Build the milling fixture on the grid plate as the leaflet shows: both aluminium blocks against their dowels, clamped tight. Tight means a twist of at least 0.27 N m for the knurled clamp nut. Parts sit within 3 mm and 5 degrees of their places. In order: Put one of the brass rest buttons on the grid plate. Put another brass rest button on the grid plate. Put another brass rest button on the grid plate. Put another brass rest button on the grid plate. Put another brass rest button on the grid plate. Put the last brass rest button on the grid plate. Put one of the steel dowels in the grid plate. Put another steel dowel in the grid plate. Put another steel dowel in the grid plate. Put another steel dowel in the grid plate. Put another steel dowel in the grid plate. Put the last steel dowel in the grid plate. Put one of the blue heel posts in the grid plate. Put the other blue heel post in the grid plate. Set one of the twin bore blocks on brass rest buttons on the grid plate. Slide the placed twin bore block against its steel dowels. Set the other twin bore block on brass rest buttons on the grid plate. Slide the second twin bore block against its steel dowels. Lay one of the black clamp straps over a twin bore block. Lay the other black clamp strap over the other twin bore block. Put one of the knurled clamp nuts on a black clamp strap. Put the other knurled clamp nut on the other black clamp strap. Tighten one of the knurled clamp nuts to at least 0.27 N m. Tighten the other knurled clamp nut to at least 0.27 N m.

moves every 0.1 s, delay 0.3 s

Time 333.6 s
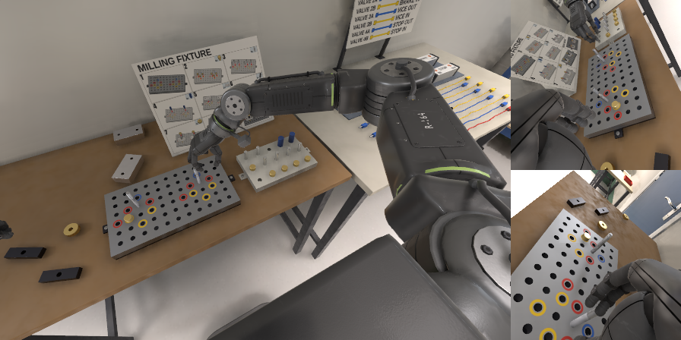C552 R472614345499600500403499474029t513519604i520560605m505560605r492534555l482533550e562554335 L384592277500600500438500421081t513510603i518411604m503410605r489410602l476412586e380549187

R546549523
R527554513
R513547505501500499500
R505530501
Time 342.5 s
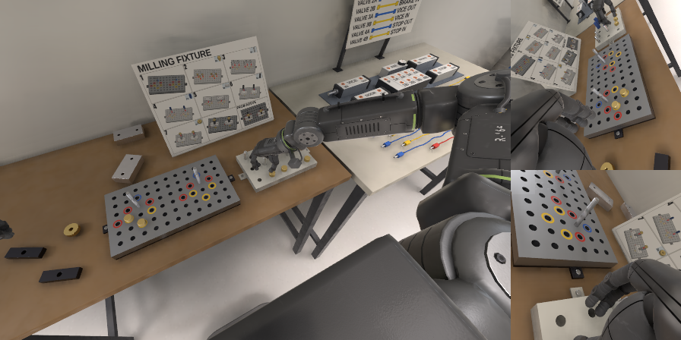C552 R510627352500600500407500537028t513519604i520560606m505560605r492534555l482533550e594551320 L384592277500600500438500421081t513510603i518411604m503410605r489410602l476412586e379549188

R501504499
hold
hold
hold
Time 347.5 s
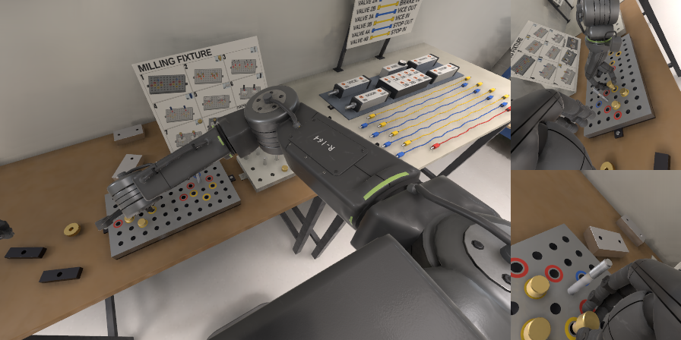C552 R429630322500600500443500582012t513527604i520551605m505552605r492535547l482535543e511562327 L384592277500600500438500421081t513510603i518411604m503410605r489410602l476412586e380549188

hold
R501502499
R501503499t502516495r499501500
R501504499
R501504500
R501504500
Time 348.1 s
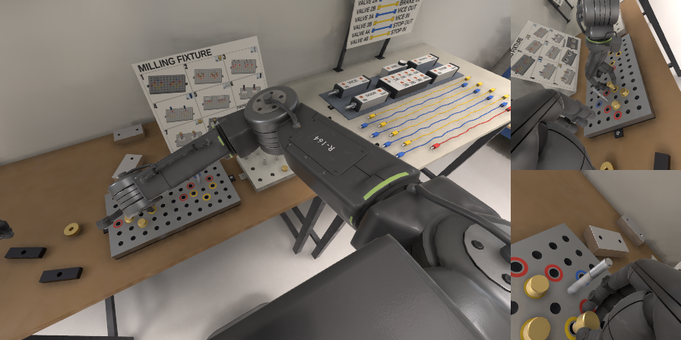C552 R429631322500600500443500582012t513527604i520551605m505552605r492535547l482535543e511563327 L384592277500600500438500421081t513510603i518411604m503410605r489410602l476412586e380549188

R501505499
R502505499
R502506499
R502506499
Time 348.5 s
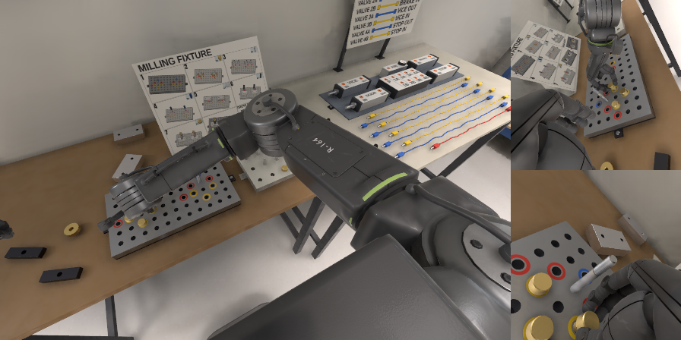C552 R429632322500600500443500582012t513526604i520552605m505552605r491536547l482535543e511564326 L384592277500600500438500421081t513510603i518411604m503410605r489410602l476412586e380549188

R501505500
R501503500
hold
R501500499
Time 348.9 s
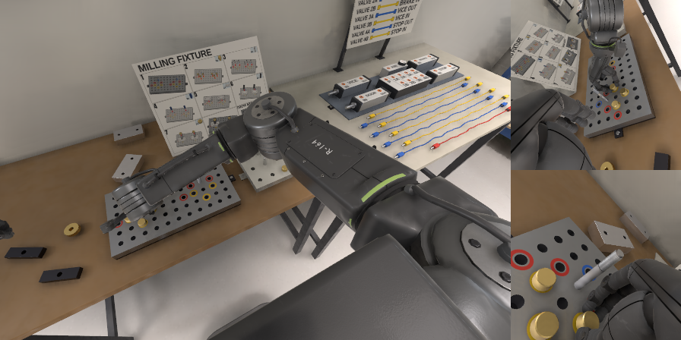C552 R429635322500600500443500582012t513527604i520552605m505552605r491536547l482535543e511565326 L384592277500600500438500421081t513510603i518411604m503410605r489410602l476412586e380549188

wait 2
Rt501508498i499496499m500496499
R501499499t501500500i500500501m500499500
Rt500499500i500501500m500501500
R501497499t500499500i500501500m500502500
R501486500t500498500i500502500m500502500
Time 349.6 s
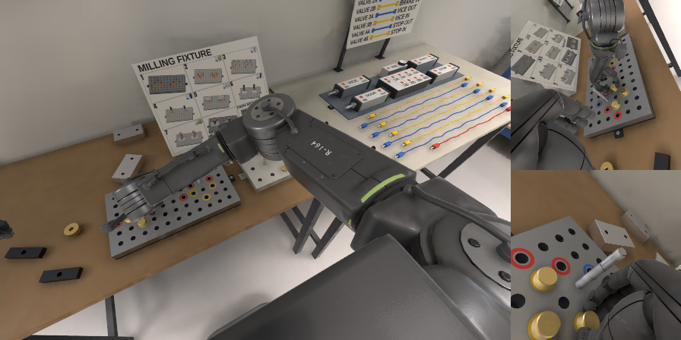C552 R429635322500600500443500582013t513526604i520552605m505552605r491536547l482535543e511566326 L384592277500600500438500421081t513510603i518411604m503410605r489410602l476412586e380549188

R503470500t500498500i500503500m500503500e502480505
R509452503500498500500t500497500e512469511
R518443506500495500500t500499500r500500501l500500501e521462515
R536451513500491500500t499496500i500504500m500504500r500498505l500498505
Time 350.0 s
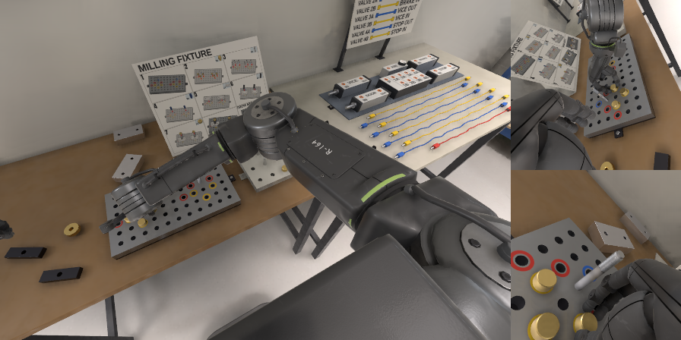C552 R429633322500600500443500582018t514524604i520554606m505554605r491536547l482535543e511565326 L384592277500600500438500421081t513510603i518411604m503410605r489410602l476412586e380549188

R555468520500488500500r500499504l500499503
R569486526499486500500i500503500m500503500e576484521
R576498528499485499500r500500502l501500501
R578505528499485499500
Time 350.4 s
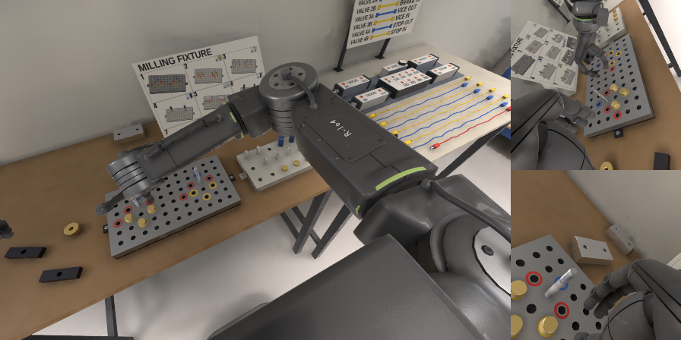C552 R435617325500600501438499578025t513521604i520558606m505558605r491534550l482533546e517554331 L384592277500600500439500421081t513510603i518411604m503410605r489410602l476412586e380549188

R578508528500485499500e588497500
R578510528500485500500r500500502l500500501e587496492
R578510529500485500500l500500501e584494484 Le499499502
R579510529499485500500r500500502l500500501e579492477
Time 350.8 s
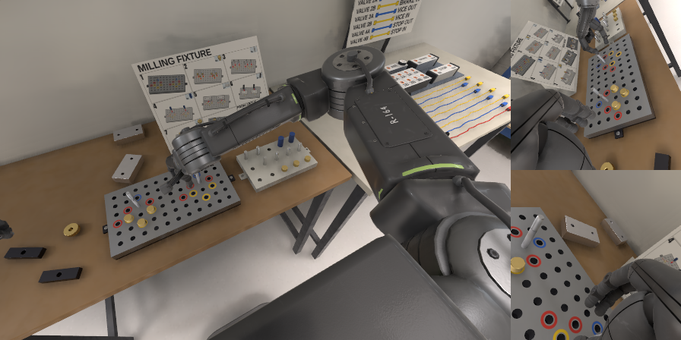C552 R458616333500600501426500567029t513519604i520560606m505560605r491534553l482533547e543550336 L384592277500600500438500421081t513510603i518411604m503410605r489410602l476412586e380549187

R578509528499485499500l500500501
R578509528499485500500l500500501
R577509528500485500500e559498466
R576509529500485500500e555506464
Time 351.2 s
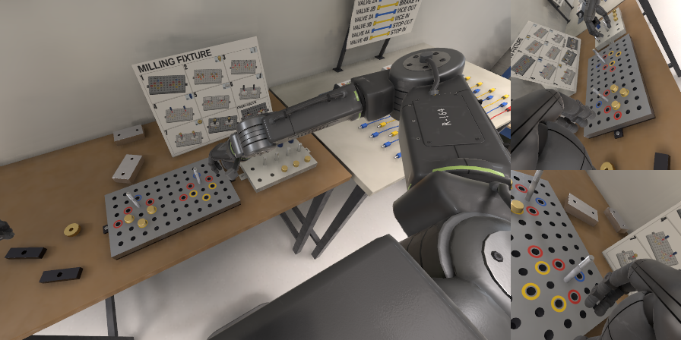C552 R480619342500600501417499556029t513519604i520560606m505560605r491534554l482533548e570549333 L384592277500600500438500421081t513510603i518411604m503410605r489410602l476412586e380549187

R575510529500485500500l501500501e546512466
R567518526500486500500
R556527521500487500500
R537533513
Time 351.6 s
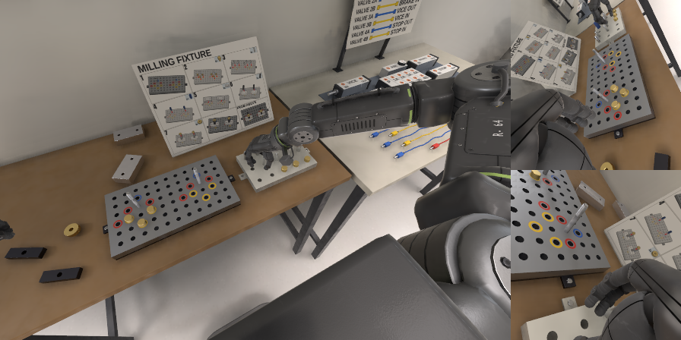C552 R507623352500600500408500539029t513519604i520560606m505560605r491534555l482533549e591548322 L384592277500600500438500421081t513510603i518411604m503410605r489410602l476412586e380549188

R519532506
R507523502
hold
hold
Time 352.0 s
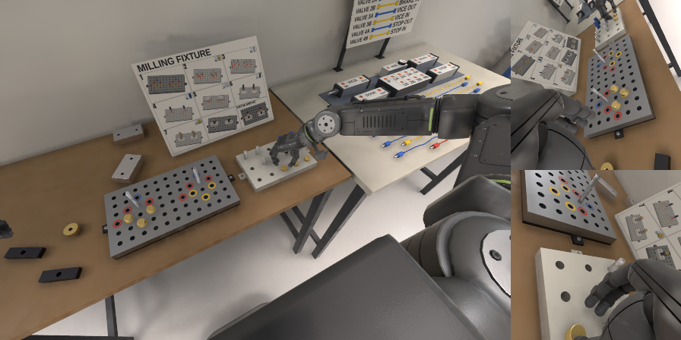C552 R523630359500600499404500528029t513519604i520560606m505560605r491534555l482533550e599552315 L383592277500600500439500421081t513510603i518411604m503410605r489410602l476412586e379549188

hold
hold
hold
hold
hold
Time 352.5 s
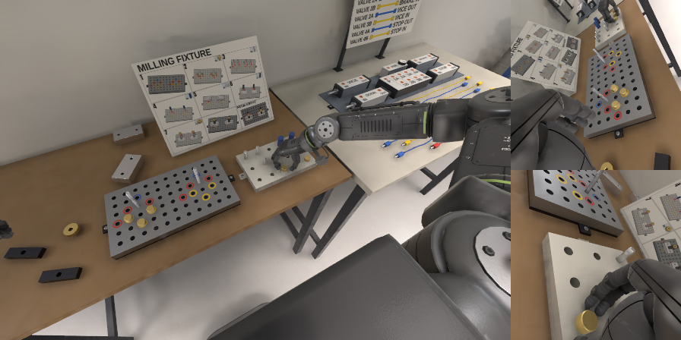C552 R525635359500600500404500526029t513519604i520560606m505560605r491534555l482533550e598554316 L384592277500600500438500421081t513510603i518411604m503410605r489410602l476412586e379549188

R499499498
hold
R499499499
hold
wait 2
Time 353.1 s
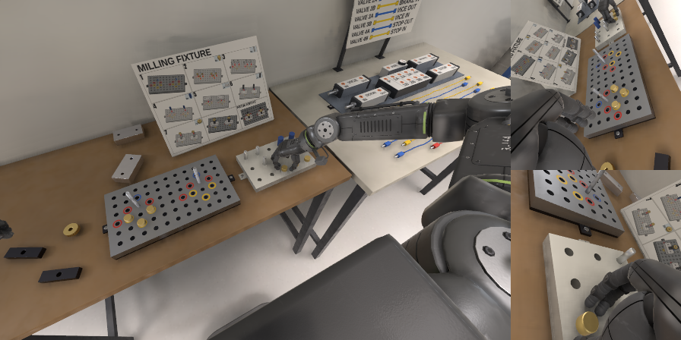C552 R525635359500600500404500526029t513519604i520560606m505560605r491534555l482533550e598554316 L384592277500600500438500421081t513510603i518411604m503410605r489410602l476412586e379549188

R500500499t500503500i500496500m500497500
R501501499t500502500i500498500m500499500
Rt500508499i499495499m500496499r500500499l500500499
Rt500504500i500495500m500496500r500499500l500499500
Rt500504500i500495500m500495500
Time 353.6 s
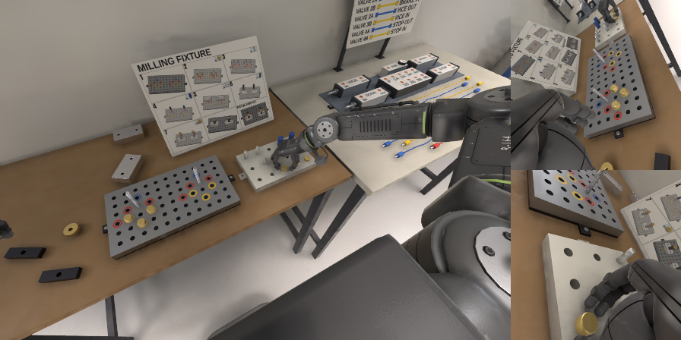C552 R524635359500600500404500526026t513520604i520558606m505559605r491534555l482533550e598554316 L384592277500600500438500421081t513510603i518411604m503410605r489410602l476412586e379549188

Rt500503500i500496500m500496500
Ri500499500m500495500
Rt500504499i500497499m500498499l500501500
Rt501511497i499494498m500496498r500500498l500501498
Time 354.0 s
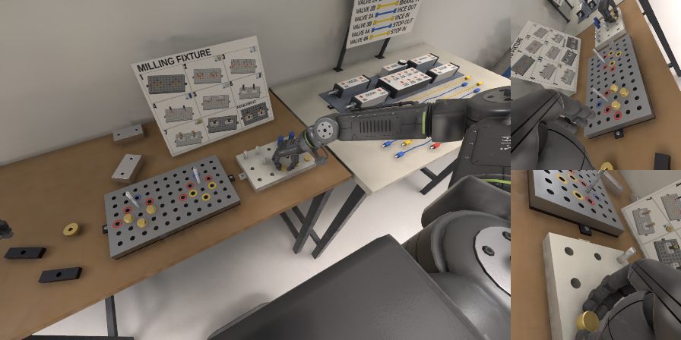C552 R525636359500600500404500526016t513525604i520553606m505554605r491533555l482532550e598554316 L384592277500600500438500421081t513510603i518411604m503410605r489410602l476412586e379549188

Rt501515495i499492497m500495497l501500498
Rr500500497l501500498
R500499499t502515495i499492497m500493497l501500498
R500495499r500500498
R500490499i498492498r500500498l500500498
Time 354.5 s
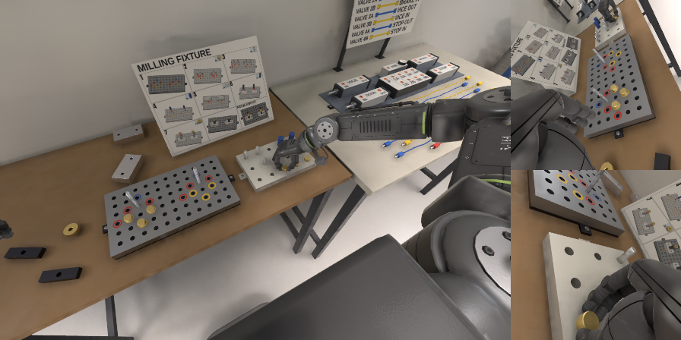C552 R525636359500600500404500526013t513526604i520552605m505553605r491533554l482533549e598554316 L384592277500600500438500421081t513510603i518411604m503410605r489410602l476412586e379549188

R499478498501499500500r500500498l500500498
R494469497501497500500
R476466491500494500500t502515495i498491497r500500498l500501498
R455470484500490500500t502516495m499492497e481489518
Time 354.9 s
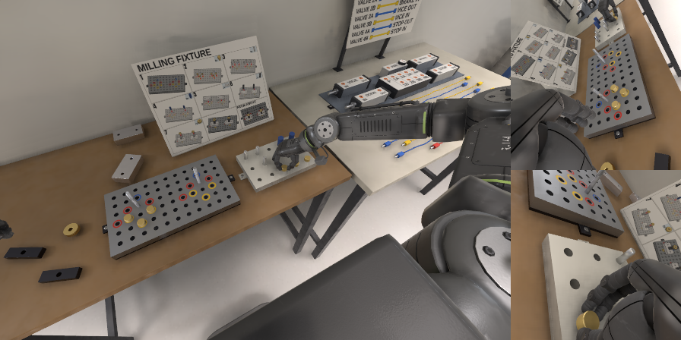C552 R525635359500600499404500526013t513527604i521551605m506553605r492533551l482533546e598554316 L384592277500600500438500421081t513510603i518411604m503410605r489410602l476412586e379549188

R437478478500486500500r500501498e466490529
R428484475500485500500l500501499e455490534
R424488473500484500500e447490535
R423489473500484501500
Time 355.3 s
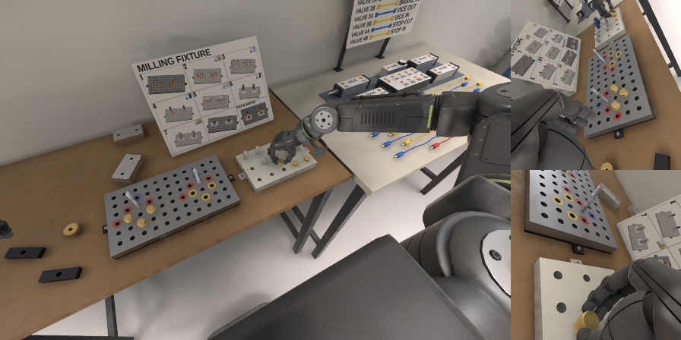C552 R518625357500600500402500521013t513527604i520552605m506552605r492533549l482534544e598552317 L383592277500600500439500421081t513510603i518411604m503410605r489410602l476412586e379549188

R423489472500484501500
R423489472500484501500t502516494r500501499
R423490472500484501500e429499522
R424494473500484501500e428503517
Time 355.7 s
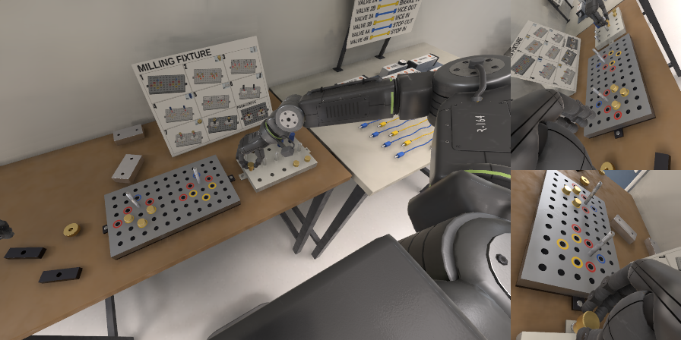C552 R495621349501600500400501504013t513527604i520552605m505552605r492534548l482535543e583548327 L384592277500600500438500421081t513510603i518411604m503410605r489410602l476412586e380549187

R433509476500485501500e433511511
R445524480500487501500
R465534487r500501500
R482534493
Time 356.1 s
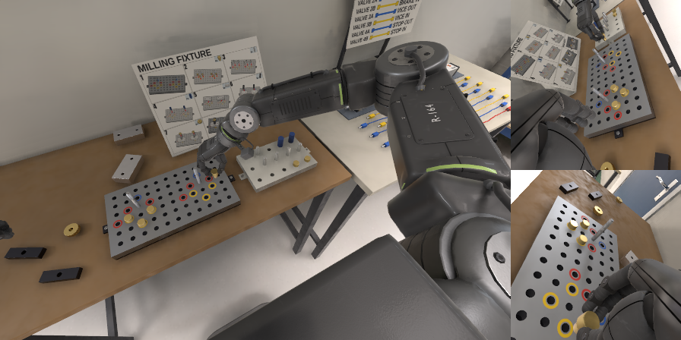C552 R470619341501600500401501486013t513527604i520552605m505552605r492535547l482535543e561548335 L384592277500600500438500421081t513510603i518411604m503410605r489410602l476412586e380549187

R495524497
R501513499501499501500
hold
hold
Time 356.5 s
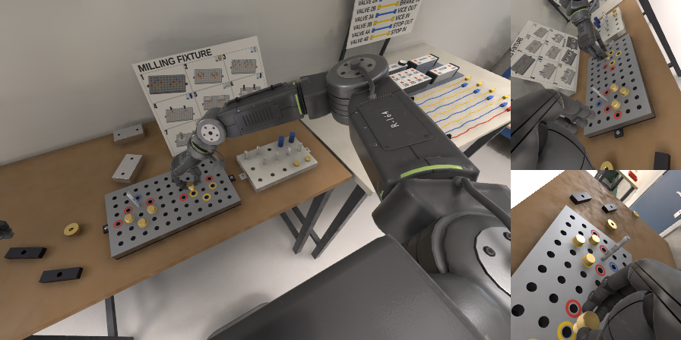C552 R456625336501600500403501475013t513527604i520552605m505552605r492535547l482535543e546555336 L384592277500600500439500421081t513510603i518411604m503410605r489410602l476412586e380549187

hold
hold
hold
hold
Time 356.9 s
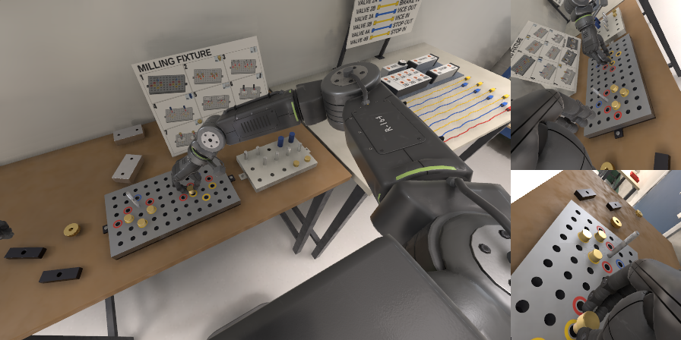C552 R455630335500600500403500474013t513527604i520552605m505552605r492536547l482535543e545557336 L384592277500600500438500421081t513510603i518411604m503410605r489410602l476412586e380549187

R503500500
hold
hold
hold
hold
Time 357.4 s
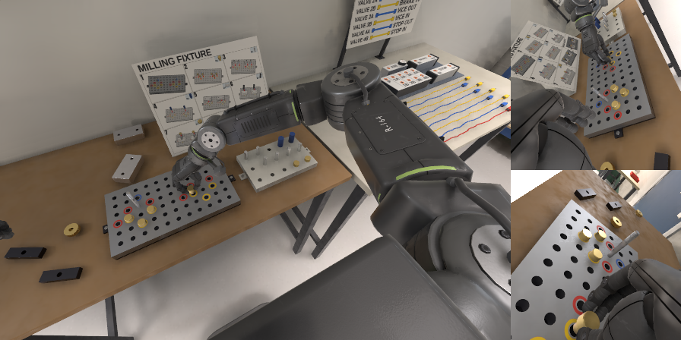C552 R455630336500600500404500474013t513527604i520552605m505552605r492536547l482535543e545557336 L384592277500600500438500421081t513510603i518411604m503410605r489410602l476412586e380549187

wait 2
R502500499
R502502499
R502503499
R501504499
R501504500
R501505500
